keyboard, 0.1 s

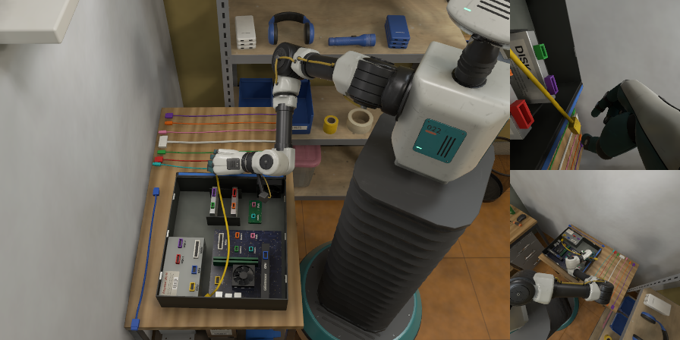R -118 1080 814, -35 69 63, -93 -23 -27, 17, tips 15 25 125, 15 69 126, 7 43 74, -10 40 66, -22 39 60. Base. Camera 1215, 0 81 59, 100 0 0

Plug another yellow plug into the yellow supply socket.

> a2 f2 w1 i1
